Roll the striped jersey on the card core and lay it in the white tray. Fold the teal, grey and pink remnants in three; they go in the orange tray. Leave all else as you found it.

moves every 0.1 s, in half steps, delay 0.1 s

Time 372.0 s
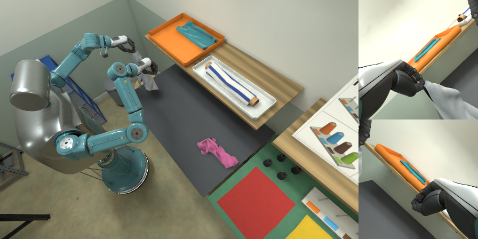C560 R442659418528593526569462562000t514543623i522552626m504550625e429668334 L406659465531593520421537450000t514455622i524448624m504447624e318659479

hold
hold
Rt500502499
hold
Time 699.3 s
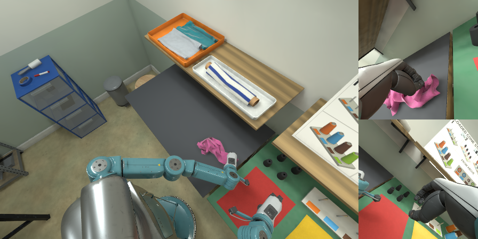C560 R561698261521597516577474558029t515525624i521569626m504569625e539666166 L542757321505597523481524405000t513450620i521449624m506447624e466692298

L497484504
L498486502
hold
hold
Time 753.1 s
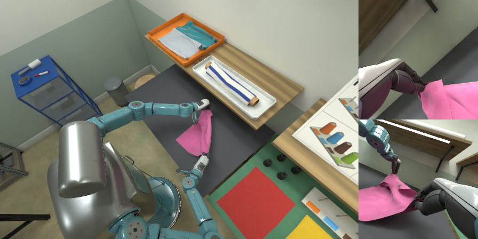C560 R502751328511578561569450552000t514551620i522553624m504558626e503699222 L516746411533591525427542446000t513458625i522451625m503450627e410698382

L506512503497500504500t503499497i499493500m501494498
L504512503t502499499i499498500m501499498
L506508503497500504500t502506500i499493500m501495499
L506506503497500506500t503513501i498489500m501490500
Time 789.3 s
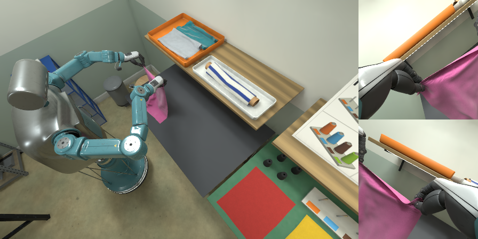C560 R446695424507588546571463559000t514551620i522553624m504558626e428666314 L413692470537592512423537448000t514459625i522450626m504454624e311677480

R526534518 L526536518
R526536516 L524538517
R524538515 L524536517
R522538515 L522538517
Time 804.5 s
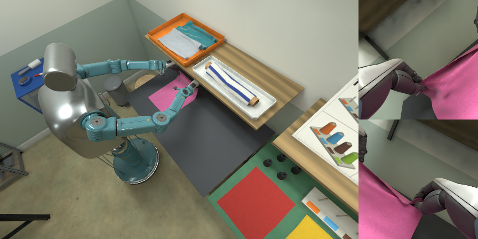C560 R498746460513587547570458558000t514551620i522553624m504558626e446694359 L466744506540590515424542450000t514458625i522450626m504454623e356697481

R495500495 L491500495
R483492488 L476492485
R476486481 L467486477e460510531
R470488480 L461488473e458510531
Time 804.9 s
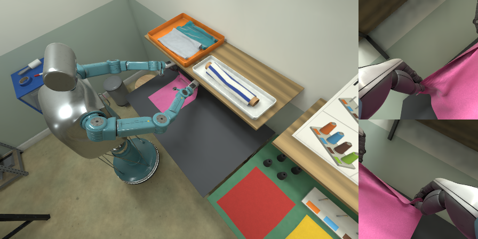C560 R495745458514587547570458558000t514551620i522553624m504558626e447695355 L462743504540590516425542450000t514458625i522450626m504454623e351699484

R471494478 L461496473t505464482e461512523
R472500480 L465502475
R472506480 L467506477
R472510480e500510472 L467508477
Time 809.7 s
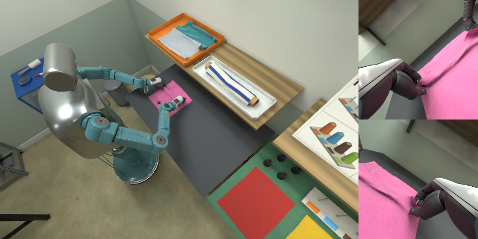C560 R466762436511594533574470560019t516529625i521563625m504563625e443707334 L429762480527595512421530447015t515468624i521438625m504438626e328714487

R496500499485504504500 L497498496496498514500m500496500
R496500499485502504500 L496500497496498512500
R498500500487502504500 L496500497497498510500
R498500500489502505500 L498500498497498508500
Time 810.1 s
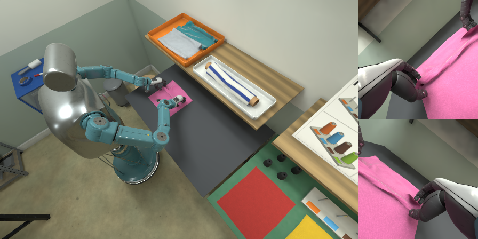C560 R465762436509597523576479561026t515526625i521567625m504567625e444705338 L428762479519598510419521445025t515473625i521433625m504433625e331712487

R498500500492502503500 L500500498497498506500
hold
hold
hold
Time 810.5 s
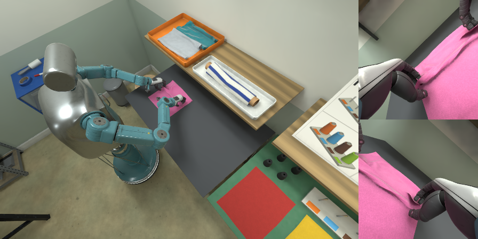C560 R465762436507598518577483562026t515526625i521567625m504568625e444704339 L428762478515598509419517444026t515473625i521433625m504433625e332712487

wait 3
R497500496498502500500 L496500499500500502500
R491502493494504501500t500499500i500501500m500501500 L492500497499498506500t500501500i500499500m500499500
R487502490492504501500e503494506 L487500494497496508500
R483502488490506503500t500498500i500502500m500502500 L485500490497496508500t500502500i500498500m500498500
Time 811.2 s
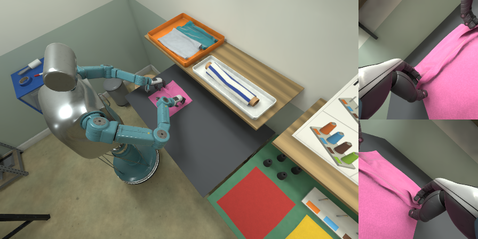C560 R463762434507599515578485561027t515526625i521568625m504568625e445704340 L426762478512599508419514442027t515474625i521432625m504432625e332712487

R480500483488506502500 L481502489497496508500
R476502481490502503500 L480502487497498508500
R476502481492500501500 L482500487497500506500
R476502481492500501500t500498500i500502500m500502500 L482498485497500504500t500503500i500498500m500498500
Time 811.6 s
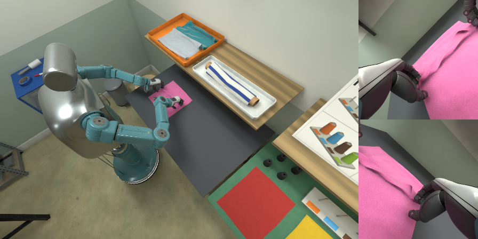C560 R459763430506600507580491559030t515524625i521569625m504570625e445704339 L422763475507600506420509441029t515475625i521431625m504431625e331712487

R478496483t500497500i500503500m500503500 L482496487497500504500i500497500m500497500
R480492485 L483492488t500503500e495494507
R482484487 L483484488
R482476487t500498500i500502500m500502500 L486476486t500502500i500498500m500498500
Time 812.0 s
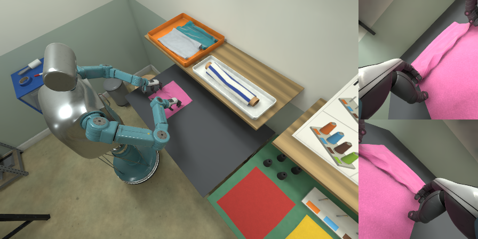C560 R454761426506600505580492560035t515522625i521572625m504572625e445704337 L418761472506600505420507441035t515478625i521428625m504428625e329711488

R482474487t500496500i500504500m500504500 L486474486t500505500i500496500m500496500
R482476487498500502500 L486474486
R480478487 L484478486
R480480487e507490495 L484482486498500502500
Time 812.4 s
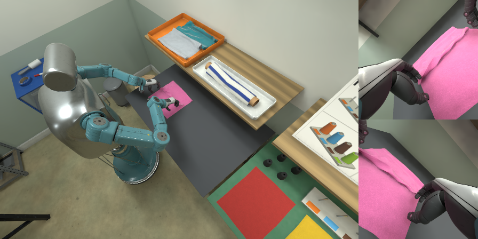C560 R450756424506600504580493560043t515518625i521576625m504576625e445702335 L415755469506600505420507441043t515483625i521424625m504424626e328711489

R480482487 L484482486
R480484487 L486482486
R480486485498502502500 L486484486500500502500
R482488487 L486488486
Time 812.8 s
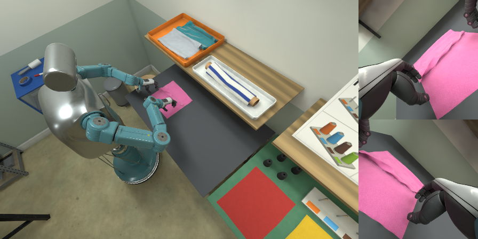C560 R446752420505600504580493559043t515518625i521576625m504576625e446701334 L412752466505600504419506441044t515483624i521424625m504424626e328711489

R485490490 L489492488
R489494492 L493494493
L497496496
R498500500
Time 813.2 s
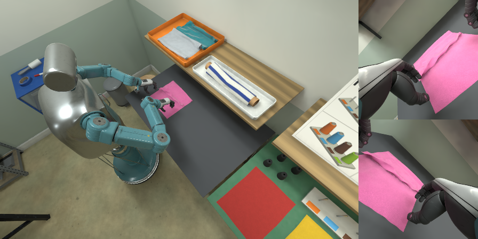C560 R444751419505600503580494559043t515518625i521576625m504576625e446701333 L410750464504600504420506441044t515483624i521424625m504424626e327711489

hold
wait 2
R500504500 L500506500
R500512500500498502500 L500512498498498502500
R500520498 L498518498
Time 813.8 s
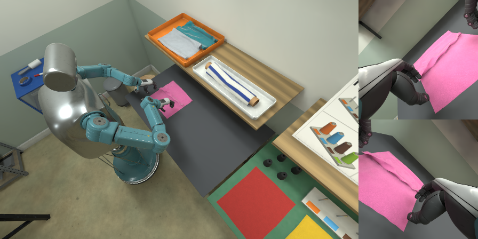C560 R444751419505600503580494559043t515518625i521576625m504576625e446702333 L410751464504600504420505441044t515483624i521424625m504424626e327711489

R501524496498500502500 L498522498498500502500
R501530496497500504500 L496526497e496502497
R498532498 L496528497500500502500
R500532498500500502500 L496528497497500504500
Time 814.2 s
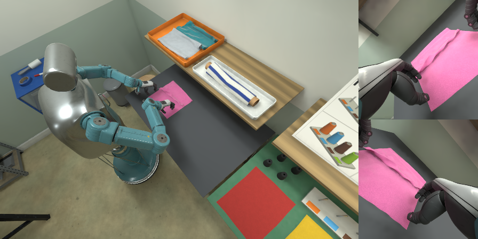C560 R443757418502600502580497560043t515518625i521576625m504576625e445703332 L410756463503600502420504440044t515483624i521424625m504424626e327712488

R498528498500500502500 L497526496
R500522498498500502500 L498518498
R500514500 L498514498
R500508500
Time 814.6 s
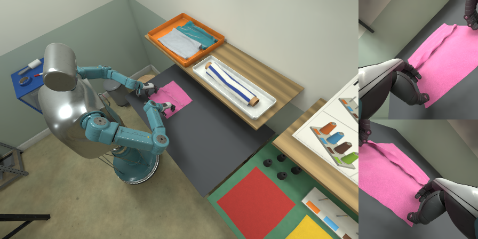C560 R443762418501600501580498560043t515518625i521576625m504576625e444705332 L409761463501600501420502440044t515483624i521424625m504424626e326714487

L500502500
hold
R500500500
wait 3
R500502500
R500504500
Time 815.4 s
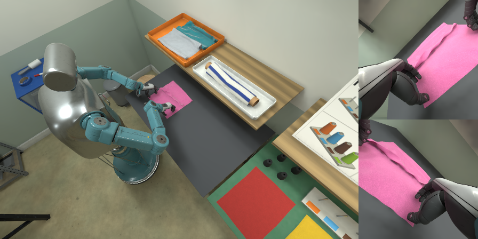C560 R443763418501600501580498560043t515518625i521576625m504576625e443705332 L409761463501600501420502440044t515483624i521424625m504424626e326714487

R500506500
R500506500
R500506500
R500506500
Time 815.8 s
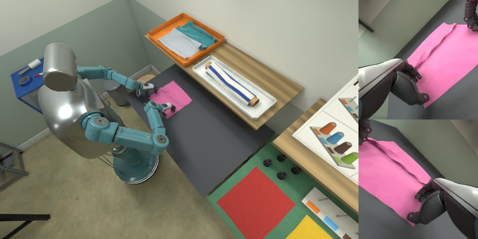C560 R444764418501600501580498560043t515518625i521576625m504576625e443706332 L409761463501600501420502440044t515483624i521424625m504424626e326714487

R500506500
R500504500
R500506500e504496503
R500508500t500499500
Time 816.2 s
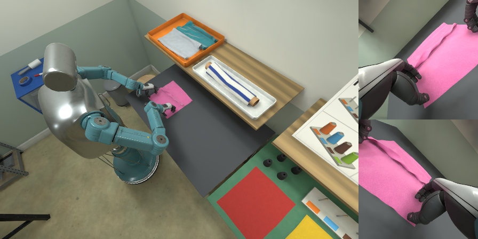C560 R443765418501600501580498560043t515518625i521576625m504576625e443706332 L409761463501600501420502440044t515483624i521424625m504424626e326714487

R500500500t501499500
R500500498
hold
hold
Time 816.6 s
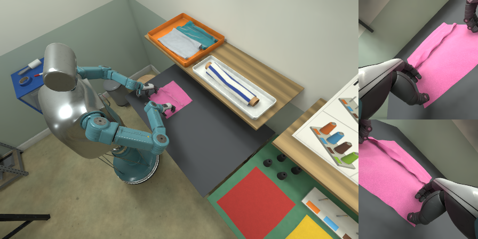C560 R443765418501600501580499560044t515517624i521576625m504576625e444705332 L409761463501600501420502440044t515483624i521424625m504424626e326714487

hold
hold
R498502500
R498504500
R498506500
hold
R500508500
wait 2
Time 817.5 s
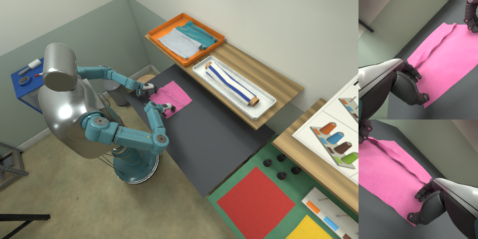C560 R443765418501600501580498560044t515517624i521576625m504576625e443705333 L409761463501600501420502440044t515483624i521424625m504424626e326714487

hold
hold
Rt502500500
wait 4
R500508498500500500500
R500508498500500502500
hold
hold
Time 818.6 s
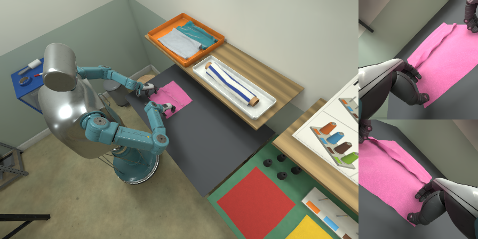C560 R443765418500600501580500560044t515517624i521576625m504576625e444705332 L409761463501600501420502440044t515483624i521424625m504424626e326714487

hold
Rt501501500
Rt501513498i499492499m500496499
R498510498t502524495i499484497m500492498
Rt503533491i499479495m501489498
Rt503526491i500482495m501489498
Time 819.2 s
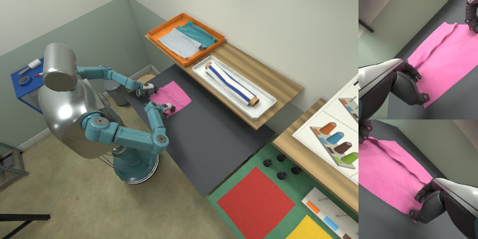C560 R443765418500600501580499560013t516538620i520563623m504569623e443706332 L409761463501600501420502440044t515483624i521424625m504424626e326714487

R498506498500502498500t501514495i500488497m500492499
Rt500503500i500494499m500495500
R498506500500500500500t499498502i500497500m500499501
R498508500t499496503i500498501
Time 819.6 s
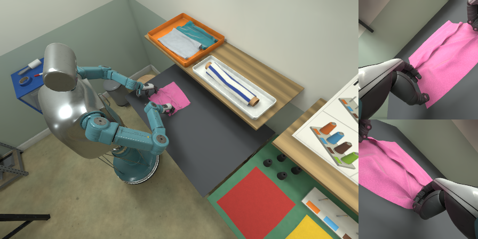C560 R443766418502600502580498560002t516543620i521558623m505562623e443706332 L409761462501600501420502440044t515483624i521424625m504424626e326714487

R498510498t499494503i500500501m500500501
R496510497500500500500t499495502
Rt499494502i500503501m500501501
Rt499491503i501505502m500501502
R496510497500500500500t500496502i500503501m500502501
